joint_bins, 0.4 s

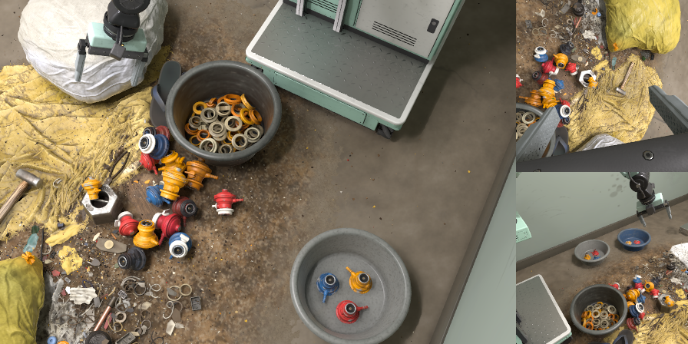R joints 5 51 -18 90 44 15 83, 857 -323 688, 44 -17 -88, 59 -68 43, 110. Torso joints 484. Camera 1335 284 1734, -38 -18 -91, -47 88 2

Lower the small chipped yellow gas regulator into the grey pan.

132 146 100 77 136 163 179 255 128
